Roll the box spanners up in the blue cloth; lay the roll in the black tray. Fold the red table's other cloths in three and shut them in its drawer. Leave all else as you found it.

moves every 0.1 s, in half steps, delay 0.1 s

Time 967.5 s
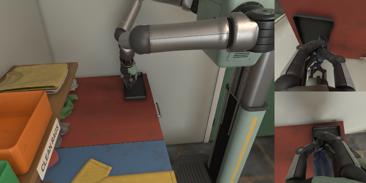C533 R483646559500583556600495506000t500499641i523496642m500515648r477497642e510532559 L489647510500591542400504492000t500502642i523504642m500487648r477498644e508552413

hold
hold
hold
hold
hold
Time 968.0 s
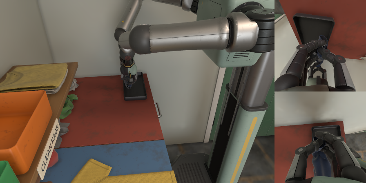C533 R483646559500583556600495506000t500499641i523496642m500515648r477497642e510532559 L489647510500591542400504492000t500502642i523504642m500487648r477498644e508552413

hold
hold
hold
hold
hold
hold
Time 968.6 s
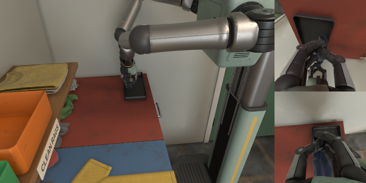C533 R483646559500583556600495506000t500499641i523496642m500515648r477497642e510532559 L489647510500591542400504492000t500502642i523504642m500487648r477498644e508552413

hold
hold
hold
hold
hold
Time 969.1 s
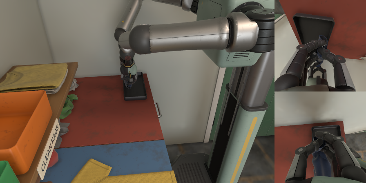C533 R483646559500583556600495506000t500499641i523496642m500515648r477497642e510532559 L489647510500591542400504492000t500502642i523504642m500487648r477498644e508552413

hold
hold
hold
hold
hold
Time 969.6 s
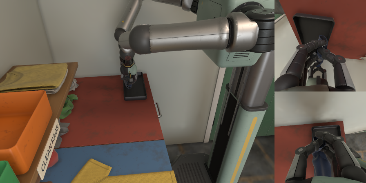C533 R483646559500583556600495506000t500499641i523496642m500515648r477497642e510532559 L489647510500591542400504492000t500502642i523504642m500487648r477498644e508552413

hold
hold
hold
hold
hold
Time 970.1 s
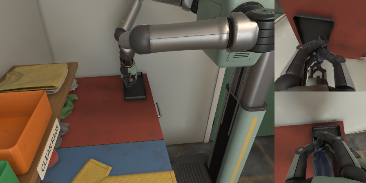C533 R483646559500583556600495506000t500499641i523496642m500515648r477497642e510532559 L489647510500591542400504492000t500502642i523504642m500487648r477498644e508552413

hold
hold
hold
hold
hold
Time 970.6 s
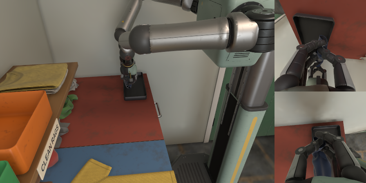C533 R483646559500583556600495506000t500499641i523496642m500515648r477497642e510532559 L489647510500591542400504492000t500502642i523504642m500487648r477498644e508552413

hold
hold
R504498499 L506500498
R506502500 L506502498
R508506499 L508504497
R510506499 L508506497
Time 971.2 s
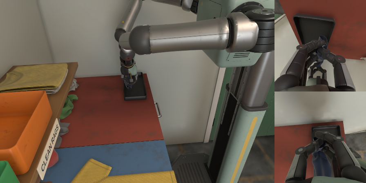C533 R483647559500583556600495506000t500499641i523496642m500515648r477497642e510532559 L489648510500591542400504492000t500502642i523504642m500487648r477498644e508553413

R510506499 L510508499502500499500
R510508499 L510508499
R513508500 L510508499
R513508500 L510508499
R510508499 L510508499
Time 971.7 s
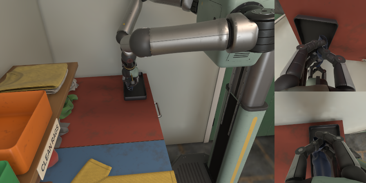C533 R486649559500583556600495506000t500499641i523496642m500515648r477497642e509534560 L491651511501591542400505492000t500502642i523504642m500487648r477498644e508555413

R508510499500500500500 L510508499
R508510499 L508510497
R506510498 L505510496
R504510499 L503510497
R504512499 L503510497
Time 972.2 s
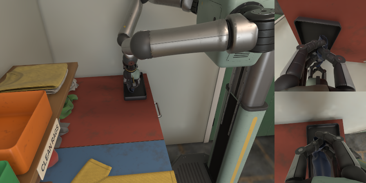C533 R487653560501583556600495506000t500499641i523496642m500515648r477497642e509537559 L493654511501591542400505492000t500502642i523504642m500487648r477498644e509557414

R504512499 L503512497
R503512497 L504512499
R506512498 L504510499
R506510498 L504510499
R506510498 L506510498
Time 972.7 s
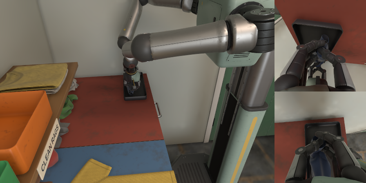C533 R488657560501583556600495506000t500499641i523496642m500515648r477497642e508540559 L493658511501591542400505492000t500502642i523504642m500487648r477498644e510560414

R508510497 L509510497
R510510499 L509510497
R510510499 L509510497
R510508499 L510508499
R510506499 L510506499
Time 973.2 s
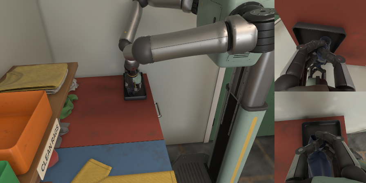C533 R489660560500583556600495506000t500499641i523496642m500515648r477497642e508542558 L495662511501591542400505492000t500502642i523504642m500487648r477498644e510562414

R508506499e503514509 L508504499
R506504498e506518511 L506504498
R504502499e503510508
hold
hold
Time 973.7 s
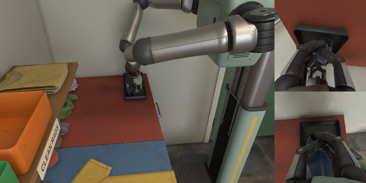C533 R490662560500583556600495506000t500500641i523496642m500515648r477497642e509545560 L496663511501591542400504492000t500502642i523504642m500487648r477499644e510563415

L503496497
hold
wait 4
R503496497
L501496497
hold
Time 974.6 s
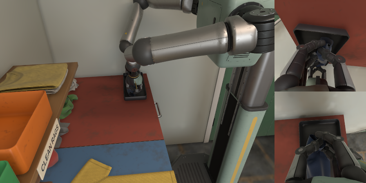C533 R491662559501583556600495506000t500500641i523496642m500515648r477497642e509545560 L496663511501591542400505492000t500502642i523504642m500487648r477499644e510564414

hold
hold
R504500499 L506500498
R506502498 L508502497
R508504499 L508504497
R508506499 L508504497
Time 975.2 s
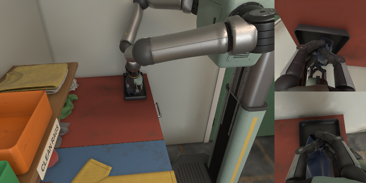C533 R491662559501583556600495506000t500500641i523496642m500515648r477497642e509545560 L496663511501591543400505492000t500502642i523504642m500487648r477499644e510564414

R508506499 L509506497
R510506499 L509506497
R510506499 L509508497
R510508499 L508508497
R510510499 L508506499
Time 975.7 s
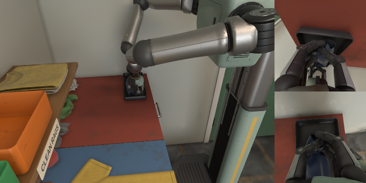C533 R493664560500583556600495506000t500499641i523496642m500515648r477496641e509546560 L498665510501590543400505492000t500502642i523504642m500487648r477499644e511565414

R509512497 L508506499
R508512497499500498500 L506506498
R506512498 L504504499
R504510499 L504502499
hold
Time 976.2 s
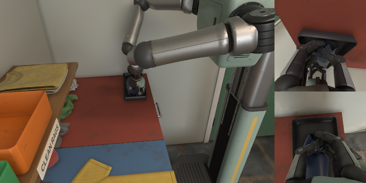C533 R494666559501583555600495506000t500500641i523496642m500515648r477496641e509548560 L500667511501591543400505492000t500501641i523504642m500486648r477500644e511567414

hold
hold
hold
hold
hold
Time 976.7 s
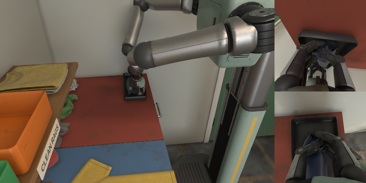C533 R494667559501583556600495506000t500500641i523496642m500515648r477496642e509548560 L500668511501591543400505492000t500501641i523504642m500486649r477499644e511567414

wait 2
Rt500509495i500501501m500483494r500502501 Lt500491495i500498501m500517493r500503499
R503498501t500502500i500505503m500487496r500505503 L501496497t500498499i500494503m500513496r500499501
Rt500491503i500512504m500494498r500512504 Lt500509503i500487505m500505498r500492503
Rt500488504i500513504m500496498r500513504 Lt500512504i500487504m500503498r500491502
Rt500488504m500495497 Lt500512504m500503498r500490502
R502496499t500489503i500505501 Lt500511503m500501498r500494501
Rt500494501i500503500m500501499r500504500 Lt500509502i500497501m500498500
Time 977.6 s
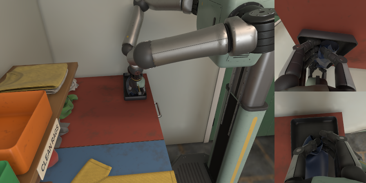C533 R494667560501583556600495506003t500490644i523509647m500511647r477509646e509548560 L500667510501591543400505492002t500510644i523491646m500490647r477491646e511567414

Rt500497500i500502500m500502500 L501498497t500504500i500498500
R504498501i500504500m500504501r500503500 Li500496500m500496500r500497500
Rt500499500i500503500 L501496497m500497500
R502496499501500502500t500498500i500504500m500504501r500503501 Lt500501500i500496500m500496500r500496500
R502496499t500497500m500503500r500503500 Lt500502500
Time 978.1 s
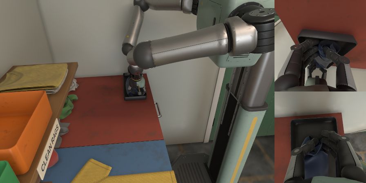C533 R495666560501583556600495506010t500485645i523513647m500513647r477513646e509548560 L500667510501590543400505492012t500516645i523487647m500487646r477487647e511567414

Ri500503500m500503500r500503500 L503498497t500503500i500497500m500497500r500497500
Rt500497500
R502496499i500502500m500502500r500502500 Lt500503500i500497500m500497500r500497500
Rt500495500i500505500m500505500r500505500 Lt500505500i500494500m500494500r500495500
Rt500492500i500508500m500508500r500508500 Lt500508500i500491500m500492500r500492500
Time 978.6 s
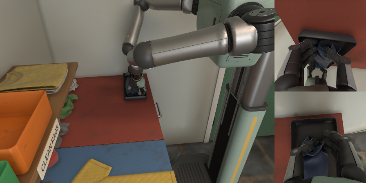C533 R495666560500583556600495506017t500482645i523517647m500516647r477516647e510548561 L500667510501590543400505492018t500519645i523483647m500483647r477483647e511566414

R502498499502500499500t500492500i500508500m500509500r500509500 Lt500508500m500493500r500492500
Ri500506500m500506500 Lm500495500
hold
hold
R503498497
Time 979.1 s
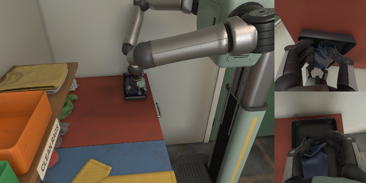C533 R495666561501583556600495506034t500474645i523525647m500526647r477526647e509548560 L500667510501590543400505492035t500527645i523474647m500474647r477474647e511566414

hold
hold
hold
hold
hold
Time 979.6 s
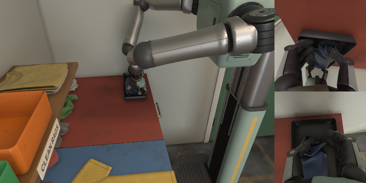C533 R495666560501583556600495506035t500473645i523526647m500526647r477526647e509548560 L500667510501590543400505492036t500528645i523474647m500474647r477474647e511566414

hold
hold
hold
hold
hold
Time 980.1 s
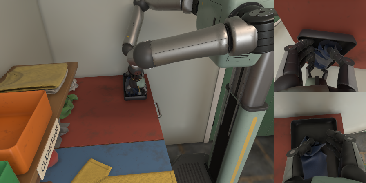C533 R495666560501583556600495506035t500473645i523526647m500526647r477526647e509548560 L500667510501590543400505492036t500528645i523474647m500474647r477474647e511566414

R503494501 L503494495498500501500
R501492504 L501490491
R502490506 L501486489e496486495
R503488508503500501500 L502486487e496486493
R503488508504500501500 L502484487
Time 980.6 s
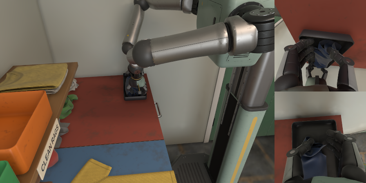C533 R495665562501582557600495506035t500473645i523526647m500526647r477526647e510547561 L499665509500591542400504492036t500528645i523474647m500474647r477474647e510565413

R502486506 L504484486
R502484506 L501482485
R503484503 L501482485498500501500
R503484501 L502482487496500501500
R502482499 L504482488496500501500
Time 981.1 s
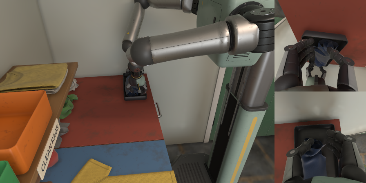C533 R495661563500582558600495506035t500473645i523526647m500526647r477526647e511545562 L499661505500591541400504492036t500528645i523474647m500474647r477474647e509561409

R501482497 L502482487496500499500
R501482496 L501480485496500499500
R501482496 L502482487
R501482496 L502482487496500501500
R503482495 L501482485496500499500
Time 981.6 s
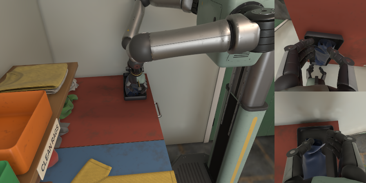C533 R494657563500582558600495506035t500473645i523526647m500526647r477526647e511542564 L499656501500593537400503491036t500528645i523474647m500474647r477474647e508557407

R503480495 L504482486496500499500
R501480496 L502482487496500499500
R501482496 L502480487496500501500
R501482496 L502482487496500501500
R501482496 L502484487496500499500
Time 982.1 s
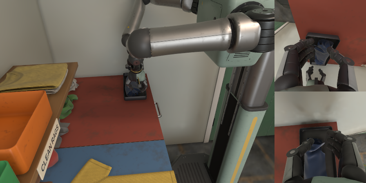C533 R494653562501582558600495506035t500473645i523526647m500526647r477526647e512539564 L500652498500594534400503491036t500528645i523474647m500474647r477474647e507553406

R501484496498500501500 L502484487496500499500
R503486495 L503484489
R503486497 L503486491498500501500
R501488497 L503490491
L502494493498500501500
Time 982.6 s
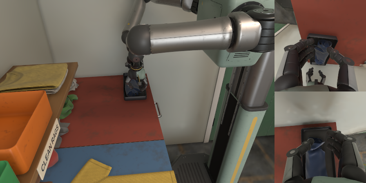C533 R494649562500582557600495506035t500473645i523526647m500526647r477526647e513537565 L500648496500595531400503491036t500528645i523474647m500474647r477474647e507550405

hold
hold
L502498499
hold
hold
R500496487500502500500 L498496488498504501500
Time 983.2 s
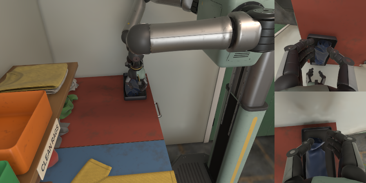C533 R494649562500582557600495506035t500473645i523526647m500526647r477526647e513537566 L500648495500595530400502491036t500528645i523474647m500474647r477474647e507550405

R497494478t500499500 L494494477495508504500
R493492473499504503500 L491494467492512509500
R493492466497504503500e486494477 L490494463489516512500i500499500
R492492463497504503500e480486465 L489494459487520513500
R491492461497506503500i500501500m500501500r500501500e477482457 L488492456485522513500
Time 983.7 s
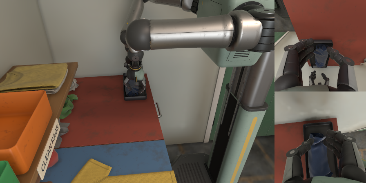C533 R492648555501583556600497503036t500472645i523526647m500526647r477526647e511536562 L497647488496597524400495502036t500528645i523474647m500474647r477474647e507546404

R491494459497506503500 L487492454485522513500
R489492459497506503500 L487492454485520513500t500501500m500499500r500499500
R489492459497506503500 L486492452485520513500e501472497
R490492457497504505500t500499500m500501500 L486492452485520513500e502468493
R490492457499504504500i500501500 L486492452488522515500e502472493
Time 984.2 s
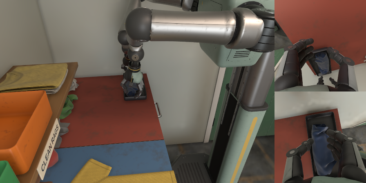C533 R489646544501585553600500498037t500472645i523527647m500527647r477527647e506533553 L492646476488598513404485523037t500528645i523473647m500473647r477473647e507538403

R490490457499506503500e484490459 L487492454488522515500i500499500
R490492457497506503500e486490465 L486494452485520513500
R489492459497504503500t500499500r500501500e489494468 L486492452485520513500
R491492459497504503500 L487492454485520513500
R491492459497506503500e491492465 L489494453485520513500t500501500m500499500r500499500
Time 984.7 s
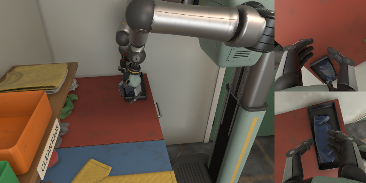C533 R485645533501586552600503493038t500471645i523527647m500527647r477527647e503531544 L488644463477597504413477544038t500529645i523473647m500473647r477473647e507530400

R488492458493508504500 L484492453486522515500
R488494458491508505500 L485494454487522513500
R489494459489508506500 L484496457487520513500
R489494459488510508500 L476496459485520513500
R487494460488510508500 L467498464485520513500
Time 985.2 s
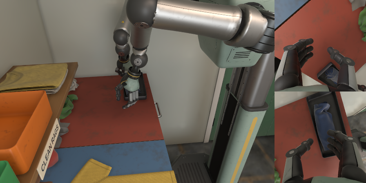C533 R482643522500589545599507486039t500471645i523527647m500527647r477528647e501530539 L483643451465594498427474563039t500529645i523473647m500472647r477472647e508526397

R487494460488510508500 L460500469484520514500
R489494459487510506500 L453504473484520514500e496516495
R489494459487510506500 L450506476485520513500e493536479
R489494459488510508500 L450506476485520513500e494538475
R488494458488510508500 L448506475485520513500e496534476
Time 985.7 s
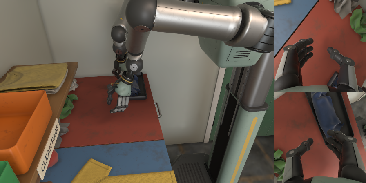C533 R478642511498594534596511475039t500471645i523527647m500527647r477528647e501530539 L470644443453588493444476579039t500529645i523473647m500472647r477472647e508528395

R489494459487510506500 L448504477485520513500e497534478
R489496461487510506500 L451506478485520513500e499532477
R489494461488510508500 L450504476484520514500e498530482
R489494459488510508500 L450504476484520514500e501532477
R489494459488508508500 L450506476485520513500e503528476
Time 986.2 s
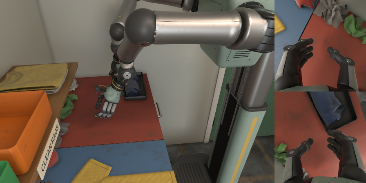C533 R473641499494597523592515463039t500471645i523527647m500527647r477528647e501530539 L453646436440580491465484592040t500529645i523472647m500472647r477472647e507538388

R489494459488508508500 L450506476485520511500e503530476
R489494459487510506500 L451506478485520511500e505532469
R489494461487510506500 L451504478485522513500e505534465
R490496463488510508500 L455504477485520513500e503528470
R494498468489508506500 L461508479487518513500e506526479
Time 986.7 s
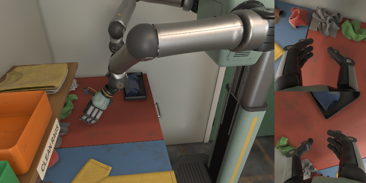C533 R470641488489599513587516454039t500471645i523527647m500527647r477528647e501532538 L439649430430571492485496599040t500529645i523472647m500472647r477472647e508546380

R491492473491506505500 L463500485490514509500e503516482
R495496478493504504500 L475502487494510506500e505520484
R498498486 L487500494e504516486
Le500506494
hold
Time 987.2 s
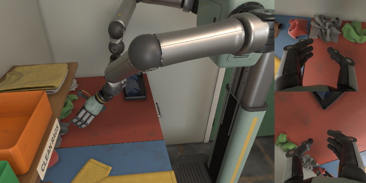C533 R468640483486599508585516450039t500471645i523527647m500527647r477528647e501532537 L433649428426567494492500600040t500529645i523472647m500472647r477472647e509549377

hold
hold
hold
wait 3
L503498501
hold
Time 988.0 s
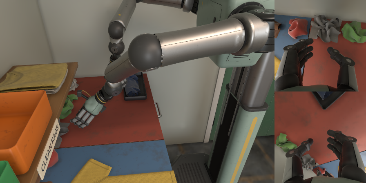C533 R468640483486599508585516450039t500471645i523527647m500527647r477528647e501532537 L433649428426567495492500600040t500529645i523472647m500472647r477472647e509549377

hold
hold
L496504499500502500500
L489508497
L484510495499502498500
L481512494499504496500t500499500r500501500
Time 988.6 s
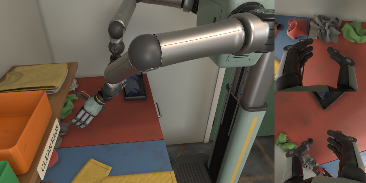C533 R468640483486599508585516450039t500471645i523527647m500527647r477528647e501532537 L431650428426567495493500600040t500529645i523472647m500472647r477472647e509550377

L479514492501504496500e502520499
L475514494501504496500i500501500m500501500e504532499
L474516492
L474516492501504497500
L474514492501504497500
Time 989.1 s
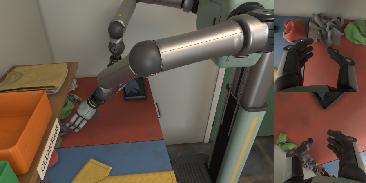C533 R468640483486599508585516450039t500471645i523527647m500527647r477528647e501532537 L425655426429570497496500600038t500529645i523473647m500473647r477473647e510554378

L475514494499504496500t500499500m500501500r500501500
L475516495499504496500
L475516494501504496500
L475518494501504497500
L475518495
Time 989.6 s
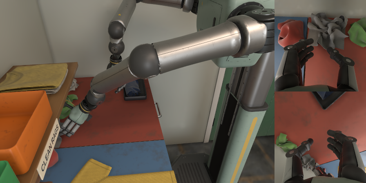C533 R468640483486599508585516450039t500471645i523527647m500527647r477528647e501532537 L417660424431573500500500600037t500528645i523473647m500474647r477474647e509558382

L476518497500502500500
L477518499
L480518498
L483516499
L485512501
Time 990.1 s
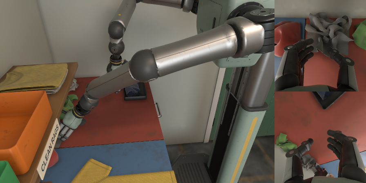C533 R468640483486599508585516450039t500471645i523527647m500527647r477528647e501532537 L410666424432573501502500600037t500528645i523473647m500474647r477474647e510565389

L490510501
L496504499
hold
hold
hold
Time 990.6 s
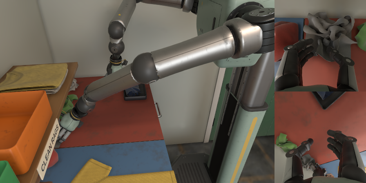C533 R468640483486599508585516450039t500471645i523527647m500527647r477528647e501532537 L407668424432573501502500600037t500528645i523473647m500474647r477474647e510569394

hold
hold
L504496499
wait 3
Lt500499500i500502500m500501500r500501500
hold
Lt500497500i500503500m500503500r500503500
Lt500495498r500503499
Lt500498500m500501500r500502500
L504498499t500496499i500502500m500502500r500502500
Lt500493498i500504499m500504499r500504499
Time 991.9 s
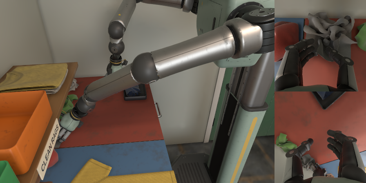C533 R468640483486599508585516450039t500471645i523527647m500527647r477528647e501532537 L407668424431573501502500600031t500525644i523476647m500476647r477477646e510569394

L503498497t500498500i500503500m500503500r500503500
Lt500496499i500503499m500503499r500503499
Lt500501501i500500501m500500501r500500501
Lt500498500i500501500m500501500r500501500
Lt500493498i500504499m500504499r500504499
Lt500499501i500502500m500503500r500502500
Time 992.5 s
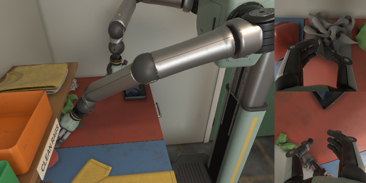C533 R468640483486599508585516450039t500471645i523527647m500527647r477528647e501532537 L407668423431573501502500600023t500520644i523480647m500480647r477480646e510569394

Lt500497500i500502500m500502500r500502500
Lt500502502i500499501m500499501r500499501
Lm500499500
L504498499t500496499i500502499m500503499r500502499
Lt500499500i500501500m500501500r500501500
Lt500498499i500501500r500501500
Lt500493497i500504499m500503499r500504499
Lt500499500i500502500m500502500r500502500
Li500501500m500500501r500501500
